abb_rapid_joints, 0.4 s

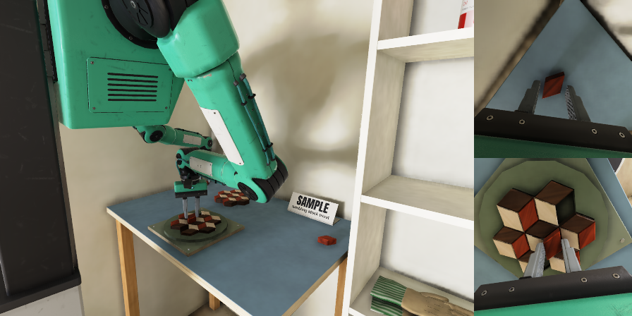R joints 36 -6 -90 84 -144 89 22, 317 183 58, 0 0 -100, -93 38 0, 28. L joints 36 33 -13 38 35 -76 19, 622 593 32, 0 0 -100, 62 -78 0, 42. Torso joints 898. Camera -94 -607 452, 60 77 -21, 79 -62 0
T_ROB_R: MoveAbsJ [35.8,-5.8,-90.4,83.9,-144.4,89.3,22.3], vmax, fine, tool0;
T_ROB_R: g_MoveTo 27.8;
T_ROB_L: MoveAbsJ [36.3,33.1,-12.9,37.9,35.3,-76.0,19.4], vmax, fine, tool0;
T_ROB_L: g_MoveTo 41.8;
Set_torso [898.2];

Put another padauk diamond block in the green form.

T_ROB_R: MoveAbsJ [35.3,-5.8,-91.0,82.2,-144.8,87.7,21.9], vmax, fine, tool0;
T_ROB_R: g_MoveTo 0.0;
T_ROB_L: MoveAbsJ [36.5,32.8,-13.0,36.9,35.1,-75.2,19.0], vmax, fine, tool0;
